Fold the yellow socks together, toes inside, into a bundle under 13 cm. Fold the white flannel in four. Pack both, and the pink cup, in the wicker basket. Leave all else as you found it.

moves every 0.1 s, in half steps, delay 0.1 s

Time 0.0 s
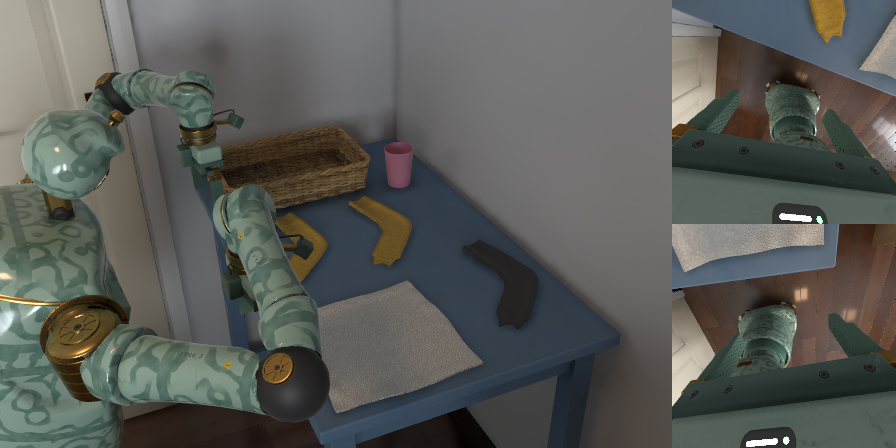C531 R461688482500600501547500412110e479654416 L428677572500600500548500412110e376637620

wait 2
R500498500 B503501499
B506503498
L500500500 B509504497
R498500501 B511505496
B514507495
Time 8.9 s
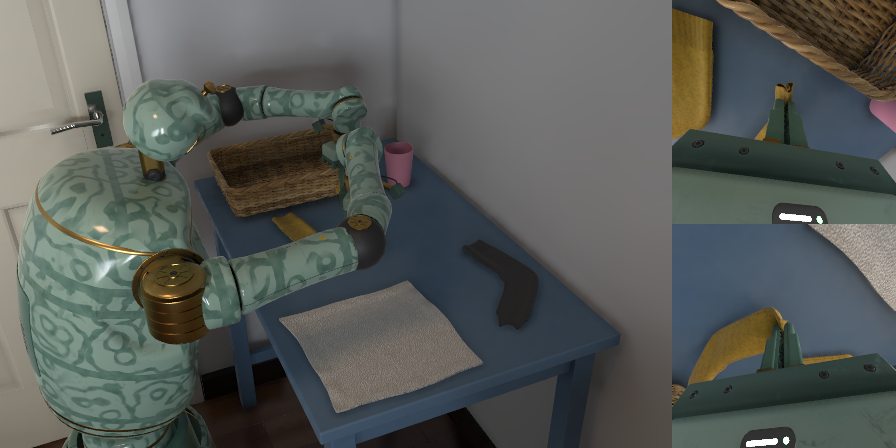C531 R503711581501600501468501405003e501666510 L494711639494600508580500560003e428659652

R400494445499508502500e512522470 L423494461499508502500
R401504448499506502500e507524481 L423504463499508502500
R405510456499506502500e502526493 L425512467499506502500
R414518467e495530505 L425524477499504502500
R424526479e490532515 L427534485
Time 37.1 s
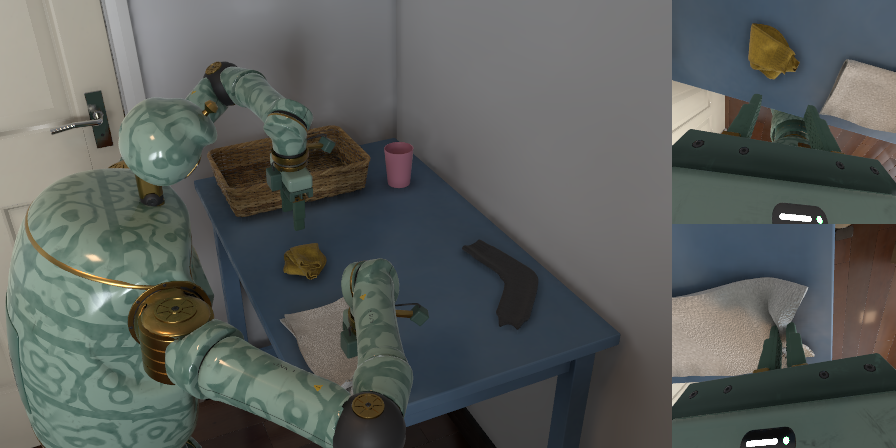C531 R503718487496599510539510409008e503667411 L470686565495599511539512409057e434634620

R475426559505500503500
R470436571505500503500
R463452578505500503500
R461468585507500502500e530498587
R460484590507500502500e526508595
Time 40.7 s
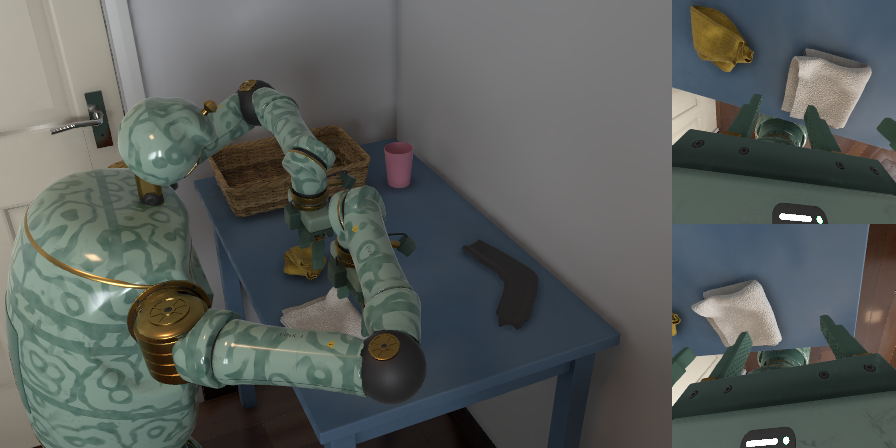C531 R501697500496599511539511409091e509658424 L480696541495599511539512409057e454639601

R555470390488500495500 L541540402
R553472396488500495506 L539538408
R542478418489500497500 L532530427e526528427
R529484440 L521520449e517524448
R516490469 L510510475
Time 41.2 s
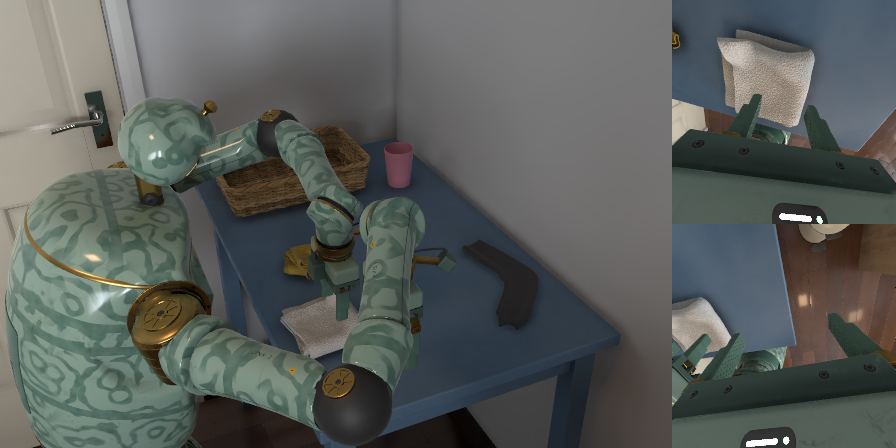C531 R514689473499600502540502408109e497653404 L490706516495599512539513409057e465646577

R505496488498500499500 L504502491
hold
hold
L497520505500494500500
L496542509500488500500
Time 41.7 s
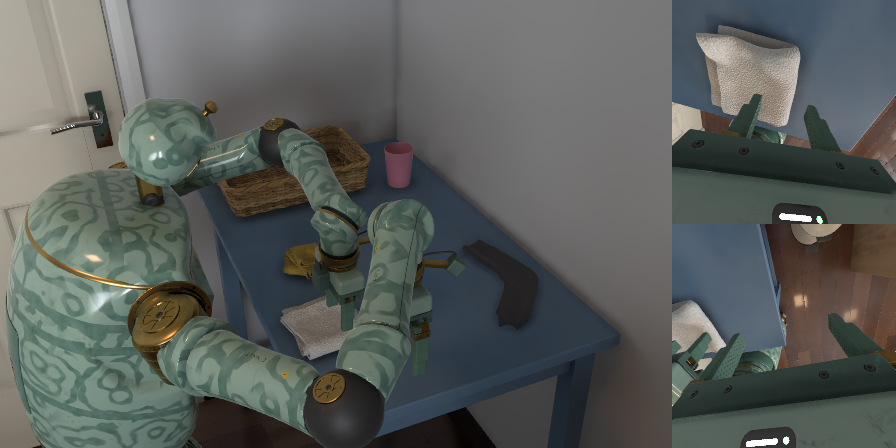C531 R516688469500600500540500408109e495653402 L492708513496599511539512409057e466647573

L496552509500488500500
L498550507500490500500
L499544504500494500500
L499538502
L499534502
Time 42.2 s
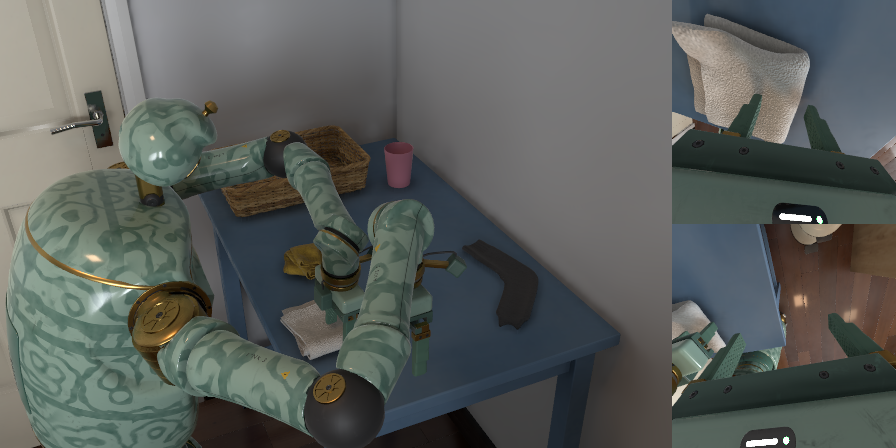C531 R516688469500600500540500408109e495653402 L491720515494599511547512413057e467655575

L500530500
L500518500
L500510500
L500510500498500501494
hold
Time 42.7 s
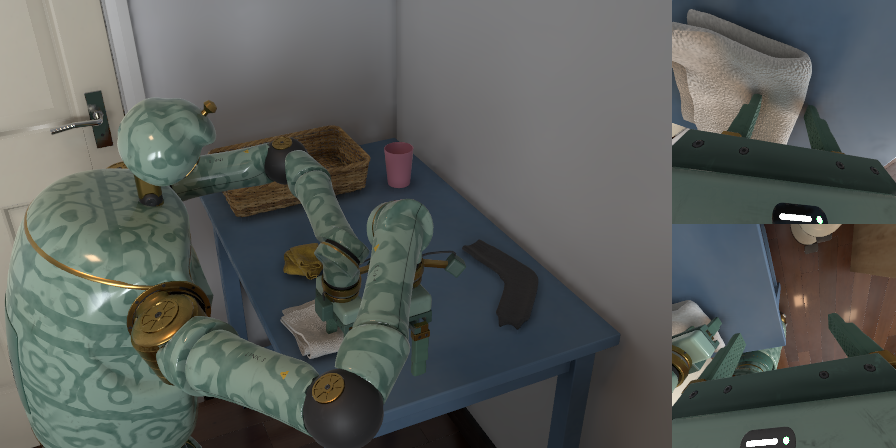C531 R516688469500600500540500408109e495653402 L491725515494599511547513413057e468658575

L500508500498500499494
hold
L501510498498500499494
hold
L501510498498500499494
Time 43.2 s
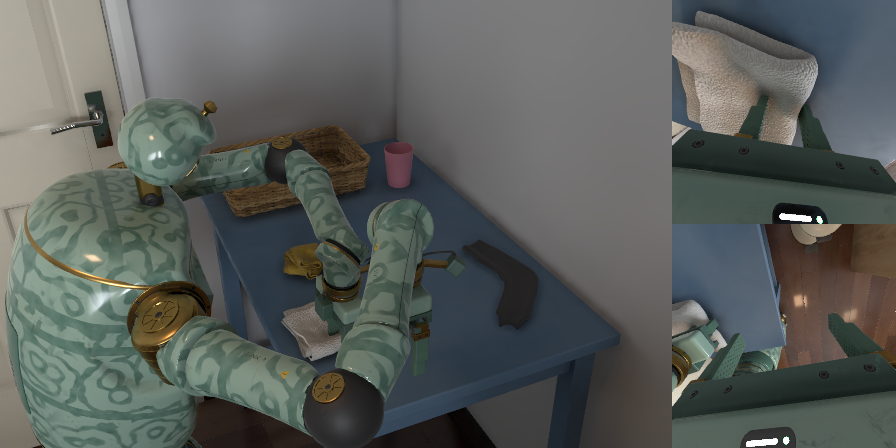C531 R516688469500600500540500408109e495653402 L491725515493599512548513413041e468658575

hold
L501512498497502497494
hold
L501512498498500499494
hold
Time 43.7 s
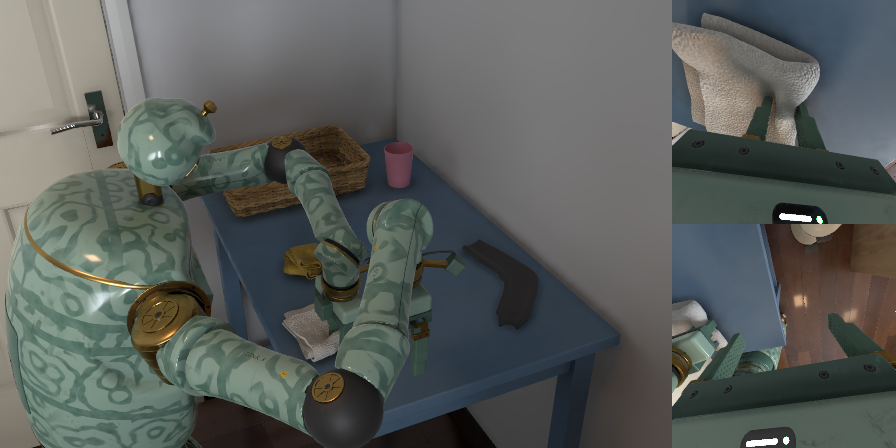C531 R516688469500600500540500408109e495653402 L491725515494599512547513413031e468658575

L501512498498500499494
hold
L501512498496500499494
hold
L501514498498502499494
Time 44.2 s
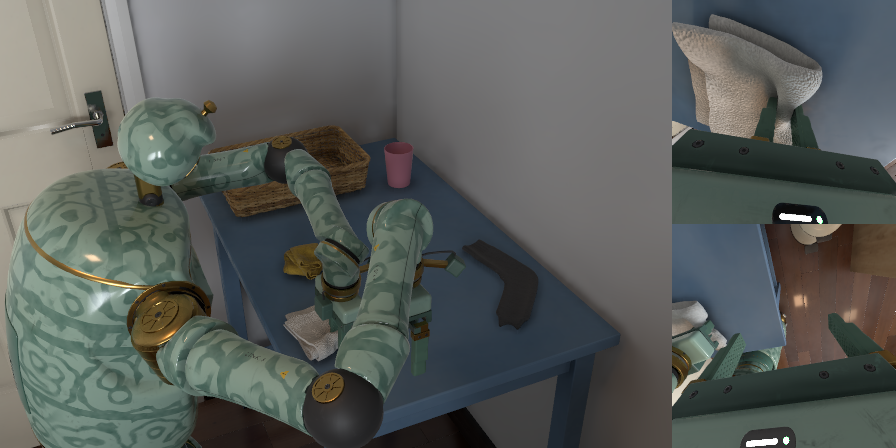C531 R516688469500600500540500408109e495653402 L491724515494599512548513413019e468658575

hold
L501514498498500499494
hold
hold
hold
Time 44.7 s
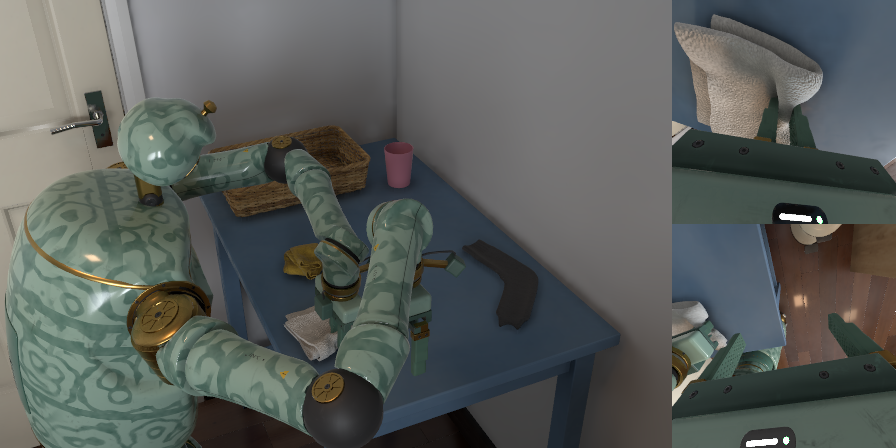C531 R516688469500600500540500408109e495653402 L491724515494599511548513413015e468658575

L500488500498502499492
L499460502498502499492
L496434507498498499494
L491414513495496497494e488458524
L485404521495492497494
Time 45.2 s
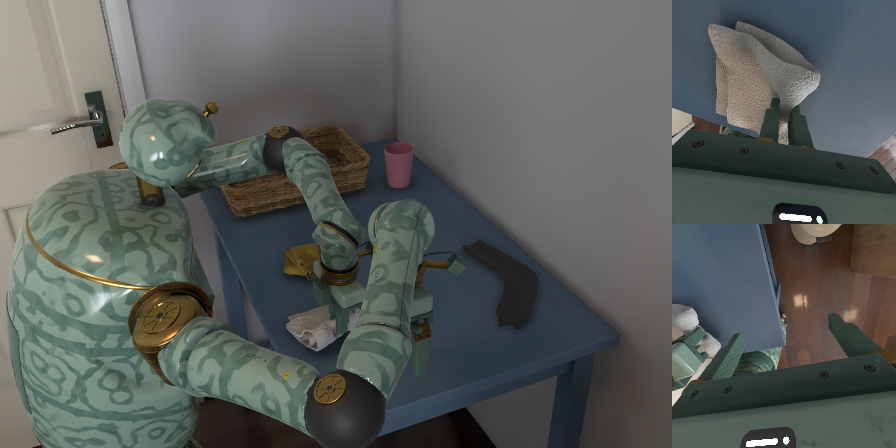C531 R516688469500600500540500408109e495653402 L491715516495599510548512413011e467653577

L483398528493490496500
L481394530493488496500
L480392534493486496500
L481398543493484496500
L480408557493482498500
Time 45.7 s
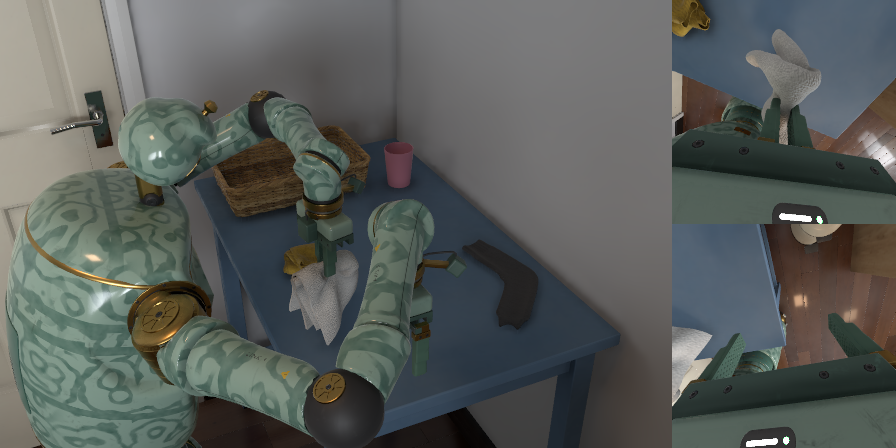C531 R516688469500600500540500408109e495652402 L487687524499600503557503418011e460639588

L482424578495478497500
L483440596497474497500e445482579
L485464610498472499500
L487482618498472499500
L488490622500470500500
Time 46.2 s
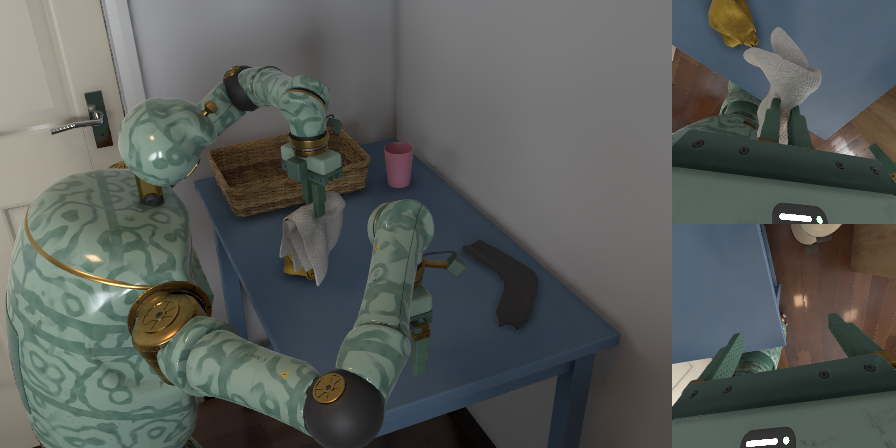C531 R516688469500600500540500408109e495653402 L483672548502600498574497432010e446632607

L488494622502470499500
L490496621502470499500
L490496623500470500500
L490496623500472500500
L488496624499472498500
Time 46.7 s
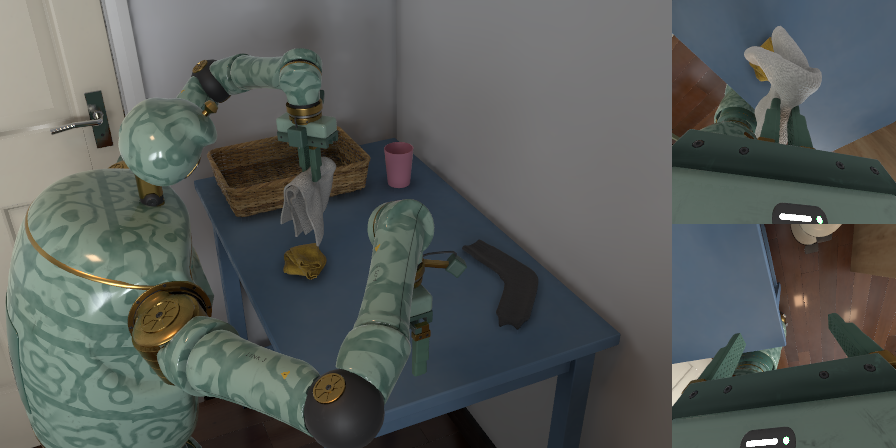C531 R516688469500600500540500408109e495653402 L480671580503600498589496454010e427634625

L488496622499470498500
L490496623502470499500
L490496623502470499500
L490496623502470499500
L488496624500470500500
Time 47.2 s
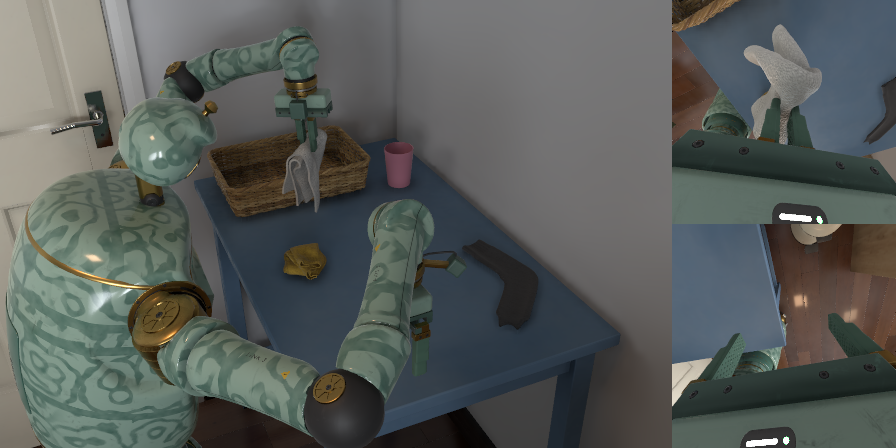C531 R516688469500600500540500408109e495653402 L477670612505600498597495478010e410637634

L490496621501470498500
L491496619501470498500
L490496615502472499500
L493498595502478499500
L494498568502484499500
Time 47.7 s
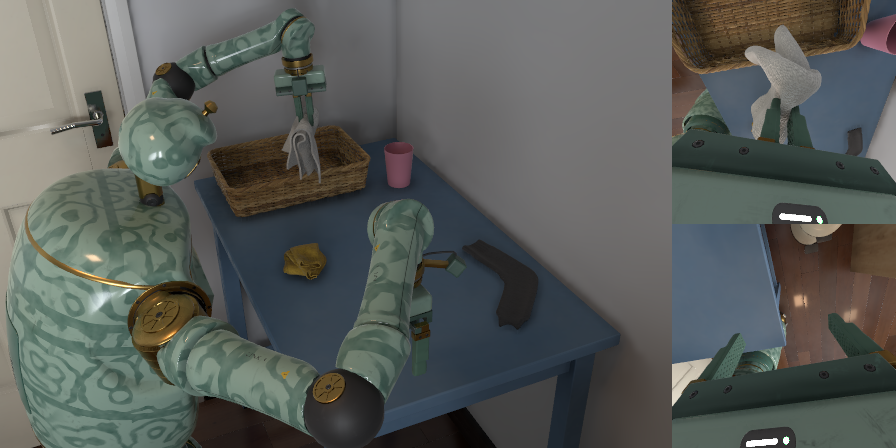C531 R516688469500600500540500408109e495653402 L474669643506600499600494503010e403638636

L495498536502490499500
hold
hold
hold
hold
B502499502
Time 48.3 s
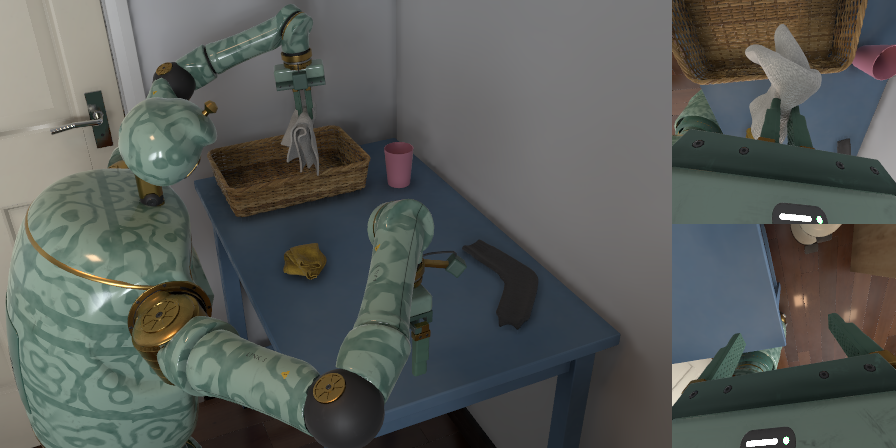C531 R516688469500600500540500408109e495653402 L474669650506600500600494508010e403638636

B504498507
B508496512
B511495516
L500500500500498500500 B514494521
B517493525
